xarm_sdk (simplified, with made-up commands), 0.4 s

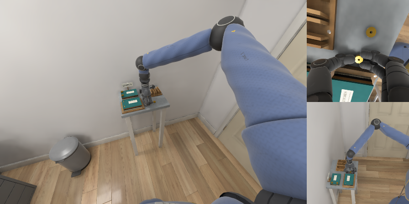R 814 -41 2, 0 0 -100, -94 -34 0, 10, tips 0 -18 158, 15 14 159, -15 15 160. Base. Camera 141 -15 587, 75 -10 -65, -13 -99 0
arm.set_servo_cartesian([814.0, -40.9, 1.8, -180.0, -0.3, -70.2])
arm.set_gripper_position(57)
arm.move_thumb(0.0, -18.0, 157.9)
arm.move_index(15.2, 14.3, 159.5)
arm.move_middle(-15.2, 15.1, 159.5)
base.move(0.0, 0.0, 0.0)

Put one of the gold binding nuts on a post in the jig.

arm.set_servo_cartesian([814.9, -40.9, 26.8, -179.9, -0.3, -70.3])
arm.set_gripper_position(38)
arm.move_thumb(0.0, -16.2, 157.4)
arm.move_index(15.2, 13.2, 159.2)
arm.move_middle(-15.2, 14.3, 159.7)
base.move(-0.2, 0.1, 0.0)
